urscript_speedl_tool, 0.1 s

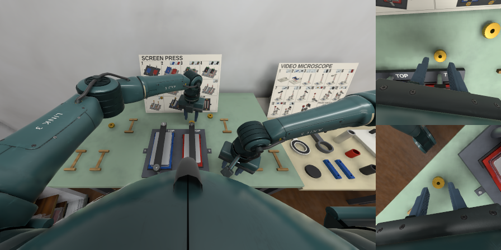R 159 462 175, 0 100 0, -86 0 50, 40. L 16 466 437, 0 100 -1, 97 0 -26, 40. Base. Head 0 50. Camera 521, 0 77 64, 100 0 0

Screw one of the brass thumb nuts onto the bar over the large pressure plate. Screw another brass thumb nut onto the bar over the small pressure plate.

speedl(in_tool([-0.005, -0.004, 0.003, -0.04, -0.02, 0.00]), a=5) # right
rq_move(163) # right
speedl(in_tool([0.007, 0.004, 0.007, 0.00, 0.00, 0.00]), a=5) # left
rq_move(163) # left
set_base([0.000, 0.000, 0.00])
set_head([0.00, 0.00])
